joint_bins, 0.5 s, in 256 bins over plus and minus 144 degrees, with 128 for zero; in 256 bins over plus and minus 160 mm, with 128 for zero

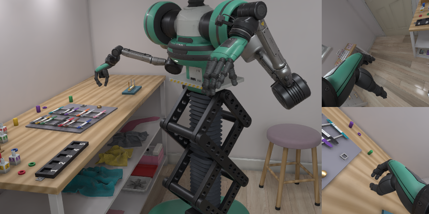R joints -34 16 70 110 36 -65 2, 115 -686 108, -6 -9 -99, 58 -82 4, 17, tips 15 31 124, 24 63 126, 6 63 126, -10 40 66, -22 39 59. L joints -4 44 50 138 65 -109 9, 321 404 333, 0 0 -100, -100 0 0, 96, tips 15 12 123, 21 -106 124, 4 -106 125, -13 -107 122, -28 -104 102. Torso joints 298. Base. Camera 1012 1027 576, -58 -75 -31, -79 62 -4

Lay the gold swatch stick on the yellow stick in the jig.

138 133 115 129 116 122 141 44 128 128 128 128 128 128 128 128 128 128 128 128 128 128 128 128 128 128 128 128 128 128 255 128 128 128 128 128 128 128 128 128 128 128 128 128 128 128 128 128 128 128
